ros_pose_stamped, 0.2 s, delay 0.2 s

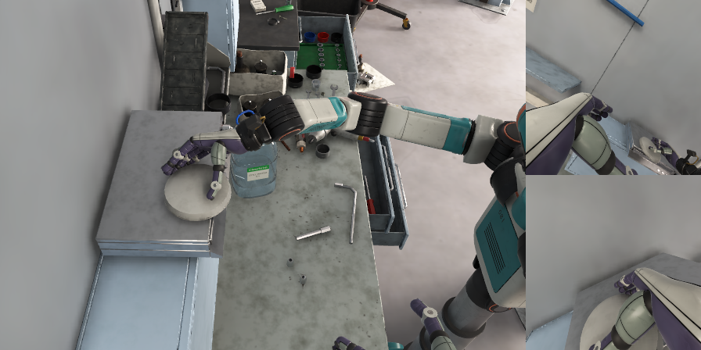R 742 -21 106, 46 73 -50, 84 -55 -2, 93, tips 15 -10 122, 21 103 119, 4 105 123, -13 105 119, -28 102 98. L 446 335 274, 43 -85 -31, -89 -45 0, 93, tips 15 10 122, 21 -103 119, 4 -105 123, -13 -106 119, -28 -102 98. Camera 595 555 841, 0 -63 -78, -100 -2 1
right_pose: {position: {x: 0.7419, y: -0.0213, z: 0.1058}, orientation: {x: -0.766, y: -0.408, z: -0.433, w: 0.246}}
right_gripper: {position: 0.0931}
right_thumb: {thumb_x: 0.0150, thumb_y: -0.0101, thumb_z: 0.1219}
right_index: {index_x: 0.0213, index_y: 0.1034, index_z: 0.1191}
right_middle: {middle_x: 0.0040, middle_y: 0.1051, middle_z: 0.1229}
right_ring: {ring_x: -0.0129, ring_y: 0.1049, ring_z: 0.1190}
right_little: {little_x: -0.0284, little_y: 0.1016, little_z: 0.0984}
left_pose: {position: {x: 0.4463, y: 0.3345, z: 0.2741}, orientation: {x: 0.687, y: -0.426, z: 0.502, w: 0.308}}
left_gripper: {position: 0.0931}
left_thumb: {thumb_x: 0.0150, thumb_y: 0.0098, thumb_z: 0.1220}
left_index: {index_x: 0.0213, index_y: -0.1034, index_z: 0.1191}
left_middle: {middle_x: 0.0040, middle_y: -0.1049, middle_z: 0.1229}
left_ring: {ring_x: -0.0126, ring_y: -0.1056, ring_z: 0.1194}
left_little: {little_x: -0.0284, little_y: -0.1015, little_z: 0.0984}

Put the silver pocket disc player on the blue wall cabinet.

right_pose: {position: {x: 0.7361, y: -0.0148, z: 0.1052}, orientation: {x: -0.762, y: -0.413, z: -0.431, w: 0.249}}
right_thumb: {thumb_x: 0.0148, thumb_y: -0.0097, thumb_z: 0.1220}
right_ring: {ring_x: -0.0124, ring_y: 0.1031, ring_z: 0.1198}
right_little: {little_x: -0.0284, little_y: 0.1015, little_z: 0.0984}
left_pose: {position: {x: 0.4463, y: 0.3346, z: 0.2739}, orientation: {x: 0.687, y: -0.426, z: 0.502, w: 0.308}}
